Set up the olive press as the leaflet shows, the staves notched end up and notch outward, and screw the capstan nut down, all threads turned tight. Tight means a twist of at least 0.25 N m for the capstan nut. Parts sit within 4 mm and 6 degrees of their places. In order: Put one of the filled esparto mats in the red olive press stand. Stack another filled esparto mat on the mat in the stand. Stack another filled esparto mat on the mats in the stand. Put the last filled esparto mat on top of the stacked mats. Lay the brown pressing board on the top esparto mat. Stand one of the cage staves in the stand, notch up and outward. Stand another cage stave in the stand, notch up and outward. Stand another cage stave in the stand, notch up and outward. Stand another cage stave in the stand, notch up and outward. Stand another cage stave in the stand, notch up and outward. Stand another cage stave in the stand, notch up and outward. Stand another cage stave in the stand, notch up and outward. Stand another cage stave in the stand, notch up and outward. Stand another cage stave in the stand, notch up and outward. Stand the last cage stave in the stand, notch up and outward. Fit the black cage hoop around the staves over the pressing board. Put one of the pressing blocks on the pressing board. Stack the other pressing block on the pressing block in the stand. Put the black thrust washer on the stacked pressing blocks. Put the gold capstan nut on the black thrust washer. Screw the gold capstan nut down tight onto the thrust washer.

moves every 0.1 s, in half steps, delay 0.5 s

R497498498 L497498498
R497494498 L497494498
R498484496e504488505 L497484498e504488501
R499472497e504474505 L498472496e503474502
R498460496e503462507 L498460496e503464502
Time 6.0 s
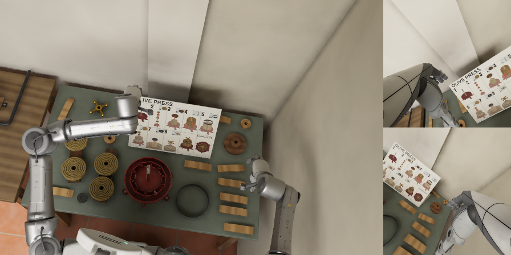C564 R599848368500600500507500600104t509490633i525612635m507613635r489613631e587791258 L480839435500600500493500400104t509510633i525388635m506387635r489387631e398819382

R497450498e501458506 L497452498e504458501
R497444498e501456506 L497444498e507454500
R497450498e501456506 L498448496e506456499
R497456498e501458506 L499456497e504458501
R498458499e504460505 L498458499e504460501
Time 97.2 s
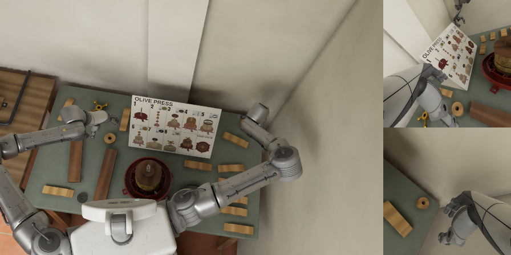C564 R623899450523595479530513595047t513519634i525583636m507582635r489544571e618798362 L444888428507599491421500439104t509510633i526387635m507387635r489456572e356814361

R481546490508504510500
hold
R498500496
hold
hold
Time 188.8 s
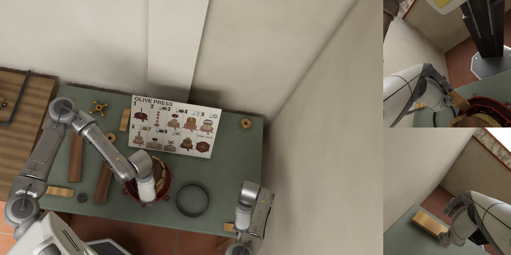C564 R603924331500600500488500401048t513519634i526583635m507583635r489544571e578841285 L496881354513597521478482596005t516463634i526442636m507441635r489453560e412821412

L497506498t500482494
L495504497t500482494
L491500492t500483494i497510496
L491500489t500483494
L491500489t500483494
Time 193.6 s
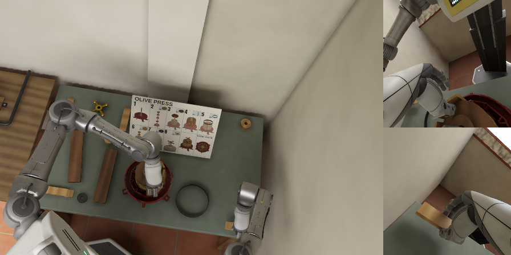C564 R602920331499600502487502401029t515528634i526573635m508573635r489547560e580836280 L499881365501600499476501597043t514479634i525419635m507420636r489457571e412823412

R395470500539510550500t502531489 L517474406517472475500e576524476
R395470500542510549500t502531489 L518492430513478480500
R393472499542510549500t502531489 L512506457507484486500
R393472499542510549500t502531489 L503504481
R390472499542510549500t502531489 L498500496
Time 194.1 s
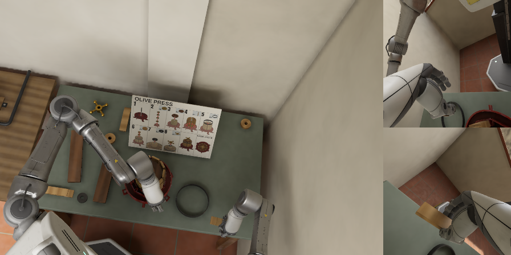C564 R577909332466588533475525406029t515528634i526573635m508573635r489547560e584838258 L504870341516597519451491587044t514479634i525419635m507420636r489457571e421815410

R389474501542510549500t502531489
R389476501542512549500t502531489
R390476499540512548500t502531489
R402478500536510543500t502531489
R422482501530508534500t502531489
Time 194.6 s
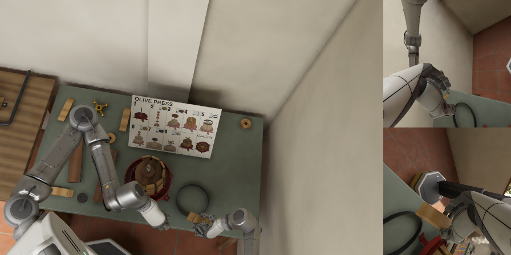C564 R548900333440550563453541422029t515528634i526573635m508573635r489547560e580848238 L508868329524592530438491578044t514479634i525419635m507420636r489457571e432821406

R450488500519504522500t502531489m498484494
R476494501509502511500t502531489
R493498500t502531489
Rt502531489
Rt502531489
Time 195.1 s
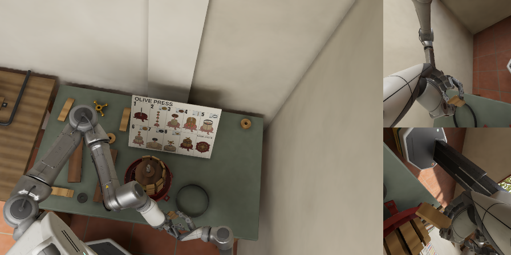C564 R521892334436500577429540442029t515528634i526573635m508573635r489547560e569868225 L508868329525592530438491578044t514479634i525419635m507420636r489457571e432821406

Rt502531489 L499504502t501496500i500503500m500504500
Rt502531489 L501516506501500503500t501495500i500504500m500506500
Rt502531489 L504524508t501495500
Rt502531489 L506528509t501496500i500504500m500506499
Rt502531489 L505530511t501496500i500504500m500506499
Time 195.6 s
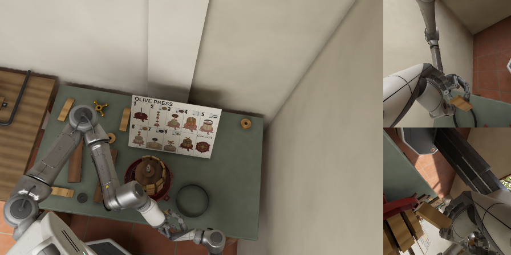C564 R517891334438491578426538445029t515528634i526573635m506573635r489547560e567871224 L509868329525592530438491578044t514479634i525419635m507420636r489457571e432821406

Rt501531489 L505528511t501496500i500504500m500505500
Rt501531489 L503520507t501496500i500504500m500504500
Rt501531489 Lt501496500i500504500m500504500
Rt501531489 Lt501496500i500504500m500505500
Rt501531489 Lt501496500i500504500m500504500
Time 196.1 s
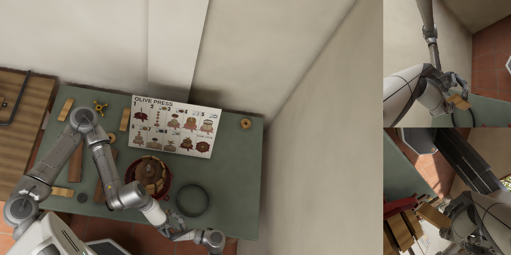C564 R517891334438491578426538445029t515528634i525573635m506573635r489547560e567871224 L510875331523592530438490578030t515473634i525425635m506428635r489457571e431826406

Rt501531489 Lt501496500i500504500m500504500
Rt501531489 Lt501496500i500504500m500505500
Rt501531489 Lt501496500i500504500
Rt501531489 Lt501496500i500504500m501500500
Rt500531489 Lt501496500i500504500
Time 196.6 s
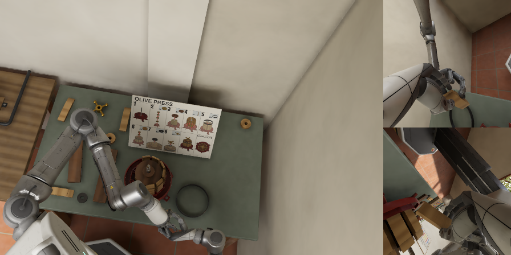C564 R516890334438491578426538445029t515528634i525573635m506573635r489547560e567871224 L511878332523592530438490578019t516468634i525431635m506435635r489457571e431828406

Rt500531489 Lt500501500i500504500
Rt500531489
Rt500531489 Lt501494498i500502499m499504498
Rt500531489 Lt501486496i499505498m499507497r500500497
Rt500531489 Lt502482494i499507497m499509496
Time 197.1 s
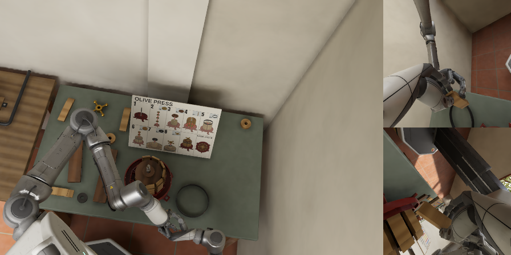C564 R516891334438491578426538445029t515528634i526573635m506573635r489547560e567871224 L511878332523592530438490578009t516462634i525437635m507437636r489457571e431828406

Rt500531489 Lt501484495i498508497r500500497
Rt499516496i499492498m500492498 Lt501485495r500500497
Rt500501500i500499500m500499500 Lt501485495r500500497
Rt500499500i500501500m500501500 Lt501485495r500500497
Lt501485495r500499497
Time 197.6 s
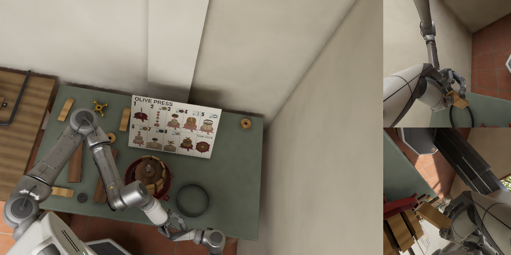C564 R516891334438491578426538445029t515528634i526573635m506573635r489547560e567871224 L511878332523592530438490578006t517460634i526438635m507438635r489457569e431828406

Rt500500499i500501500m500501500 Lt501485495r500499497
Ri500501500m500501500 Lt501485495r500499497
Rt499496500i500505500m500505500 Lt500485495
Rt499492500i500509500m500509500r500498505 Lt500485495r500499498
Rm500507500 Lt500485495
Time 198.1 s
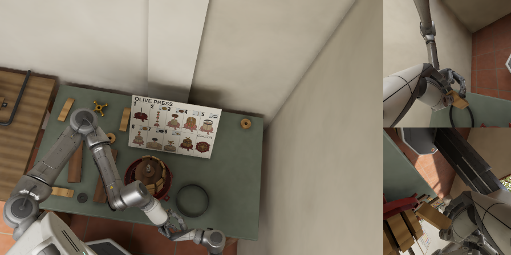C564 R516891334438491578426538445033t514525634i526575635m506575635r489547560e567871224 L511878332523592530438490578005t517460634i525438635m507439635r489456564e431828406

Rt499497500i500503500r500499506 Lt500485495r500498499
Rr500499506 Lt500485495
Rr500499505 Lt500485495
R502498494r500498504 Lt500485495
R509500482r500499502 Lt500485495
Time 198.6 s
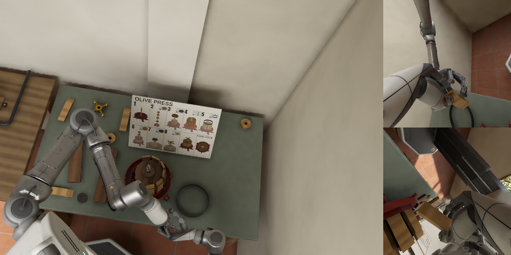C564 R516890334438491578426538445048t513519634i526583636m506583636r489545564e567871224 L511878332523592530438490578005t517460634i525438635m507439635r489455561e431828406

R521502468m501500500 Lt500485495
R534504453 Lt500485495
R530502458 L488500507502508501500t499485495
R514500478 L472500520502522504500t499485495
L451502537503540509500t499485495
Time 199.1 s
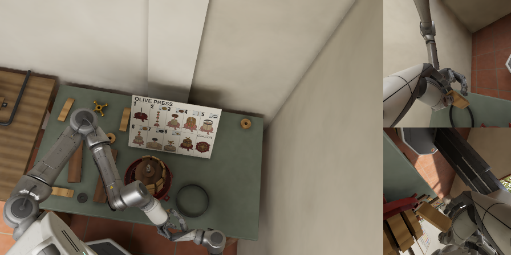C564 R518891332438491578426538445048t513519634i526583636m506583636r489543571e567870223 L511878332523592530438490578005t517460634i525438635m507439635r489453560e431828406

L433504554503558514500t499485494
L424504560503568517500t499485494
L423504562503570517500t499485494
L424502560503570517500t499485495e453450505
L424502560505570518500t499485495m499507497
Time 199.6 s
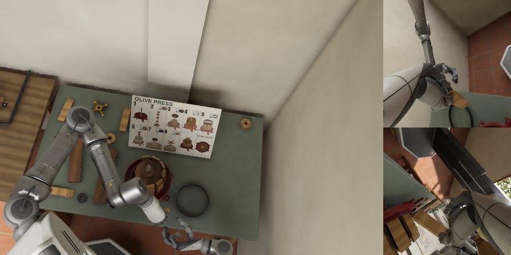C564 R524891325438491578426538445048t513519634i526583636m507583636r489543571e567866216 L506878336525593528451487586005t517460634i525438635m507439635r489453560e424822409

L431502553503564517500t499485495
L445502543503550514500t498485495
L463502526502532511500t498485495
L482500509t498485495
L494498501501504503500t498485495
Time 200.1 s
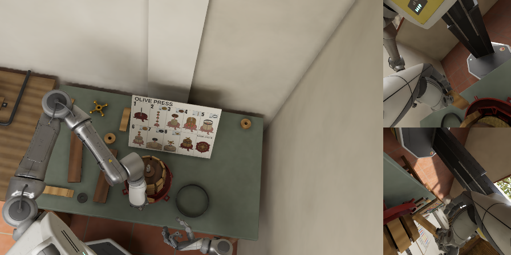C564 R524891325438491578426538445048t513519634i526583636m507583636r489543571e567867216 L485880353526595514520480596005t517460634i525438635m507439635r489453560e408805412

Lt498485495
Lt498485495
L498500506502502501500t498485495
L503504517503504499500t497485495
L509508523503506499500t497485495m500507497
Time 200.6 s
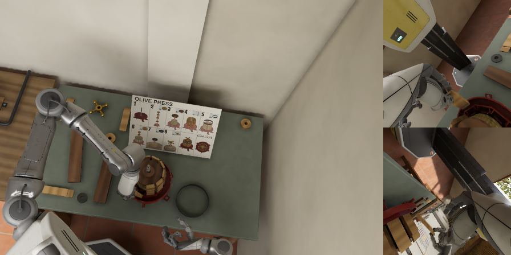C564 R524891325438491578426538445048t513519634i526583636m507583636r489543571e567867216 L479881358524597510540481590005t517460634i525438635m506439635r489453560e406806413

L511512527t497485494
L507512522500502500500t497485494
L502510511t497485495e506500499
L499508502t497485495i499507497e508500498
L497506498t497485495
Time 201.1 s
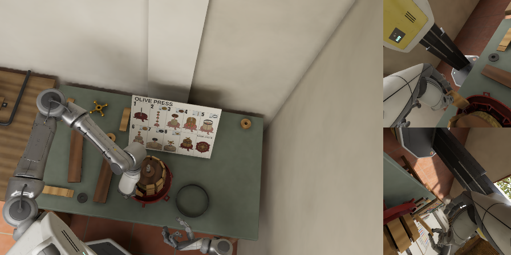C564 R524891325438491578426538445048t513519634i526583636m507583636r489543571e567867216 L480882361524597510542480588005t517460634i525438635m506439635r489453560e406806413

L494502498t497485495
L488500497t496485495
L486500496t496485495
L486500493t496485495
L492500497498500503500t496486495
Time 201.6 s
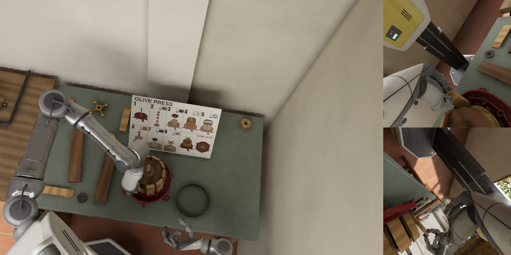C564 R524891325438491578426538445048t513519634i526583636m507583636r489543571e567867216 L481885364524597510543480588005t517460634i525438635m507439635r489453560e407808413

L505500503496500509500t496486495
L519502508493500514500t496486495
L527504510492500519500t496485495
L530506513490500522500t496485495
L532510514490500522500t496485495
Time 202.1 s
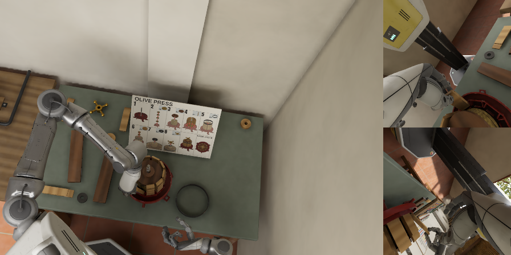C564 R523891325438491578426538445048t513519634i526583636m507583636r489543571e567867216 L479885363523597510543481588005t517460634i525438635m507439635r489453560e406808413

L524514511493500517500t495485495i499507498
L513516506496500509500t495485495
L503512502t495485495
Lt495486494
L497500501t495486494
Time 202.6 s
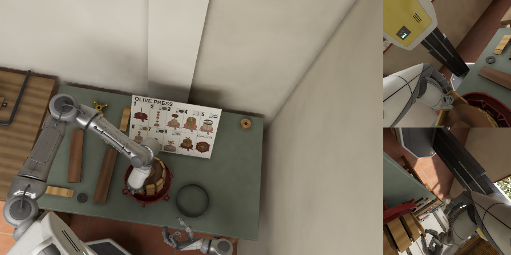C564 R524891325438491578426538445048t513519634i526583636m507583636r489543571e567867216 L486887366505600501545496589005t517460634i525438635m507439635r489453560e419812411

Lt495486494
Lt495485495
Lt495485495
Lt495485495
Lt497492498i500503499m500504499
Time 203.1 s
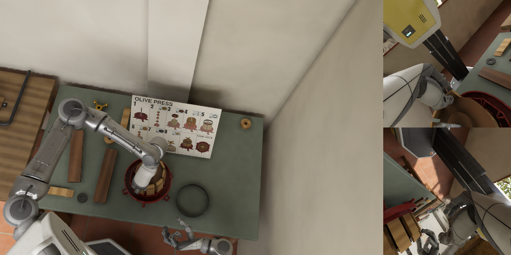C564 R523891325438491578426538445048t513519634i526583636m507583636r489543571e567867216 L488890367501600500546500589005t517460634i525439635m507439635r489453560e423815410

Lt500500499i500501500m500501500
Lt500501500i500499500m500499500
hold
Lt500500499i500498500m500499500
Lm500499500
Lt499504500i500495500m500495500
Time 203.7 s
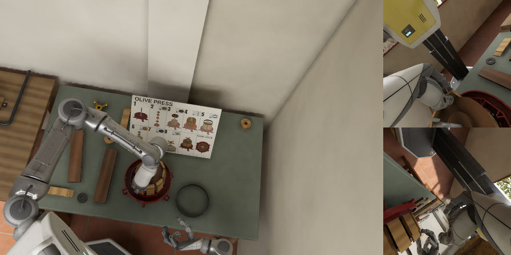C564 R524891325438491578426538445048t513519634i526583636m507583636r489543571e567867216 L488890367501600500545500589006t517461634i526438635m507439636r489453560e423815410

Lt499509501i500492500m500491500r500502505
Lt498512501i500489500m500488500r500503507
Lt498512500i500488500m500488500r500503507
Lt498511500i500488500m500488500r500501506
Li500492500
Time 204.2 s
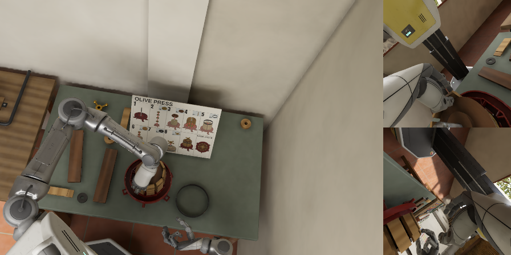C564 R524891325438491578426538445048t513519634i526583636m507583636r489543571e567867216 L488890367501600500545500589011t516463633i525436635m507436635r489453560e423815410

Lr500500503
hold
hold
hold
hold
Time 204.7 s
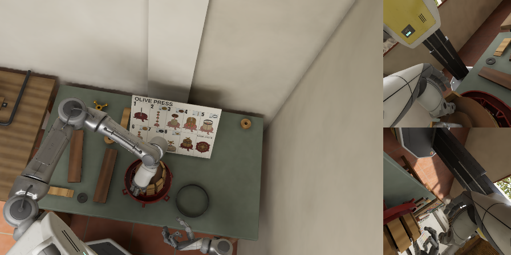C564 R524891325438491578426538445048t513519634i526583636m507583636r489543571e567867216 L488890367501600500545500589045t514480634i525418635m507418635r489456570e423815410

hold
L498494499
L498484499e504484498
L497466501
L496444499
L479438506500486500500
L449452519499462502500
L426468532500442500500e380470521
L417480541500434500500e363470515
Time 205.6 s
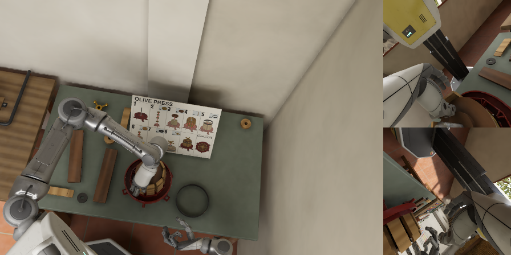C564 R524891325438491578426538445048t513519634i526583636m507583636r489543571e567867216 L488888367501600500545500589047t513481634i525417635m507417635r489457571e422812409

L420492552497432501500e365478504
L429504563497432501500e369488495
L436514575497434501500e381496488
L440520583500438500500e394498483
L447530587500444500500
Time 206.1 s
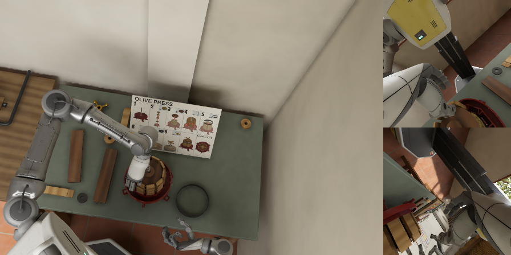C564 R524891325438491578426538445048t513519634i526583636m507583636r489543571e567867216 L477876372501600501516499599047t513481634i525417635m507417635r489457571e399802413

L458536589500448500500
L464540591500452500500
L467544593502456501500
L471546591503458499500e477516495
L475548592503460499500e491514499
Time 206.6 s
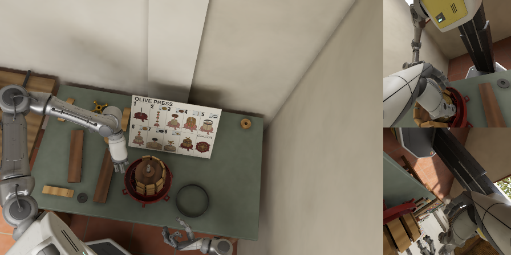C564 R524891325438491578426538445048t513519634i526583636m507583636r489543571e567867216 L460879391501600500457500590047t513481634i525417635m507417635r489457571e368801410

L478548591503462499500
L481550590502464501500
L483552592502466501500
L487554592503468499500
L488554590503468499500
